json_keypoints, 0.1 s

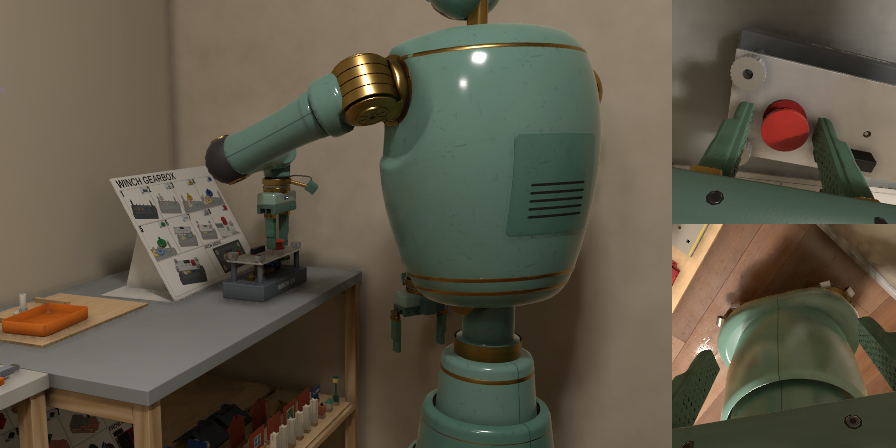R 283 -39 683, 0 0 -100, 0 -100 0, 110. L 509 213 903, 0 0 -100, -62 78 0, 48. Base. Camera -1011 868 1202, 87 -47 -15, -47 -88 0
{"right": {"points": [282.6, -39.2, 802.7, 282.6, 25.8, 682.7, 282.6, -104.2, 682.8]}, "left": {"points": [508.6, 212.2, 1023.5, 487.3, 239.2, 903.6, 529.8, 186.0, 903.4]}, "base": [0.0, 0.0, 0.000]}

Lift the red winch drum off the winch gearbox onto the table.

{"right": {"points": [282.6, -39.2, 802.8, 282.6, 25.8, 682.8, 282.6, -104.2, 682.8]}, "left": {"points": [508.0, 212.8, 1023.0, 499.3, 224.2, 903.0, 516.8, 202.2, 903.0]}, "base": [0.2, 0.2, 0.000]}
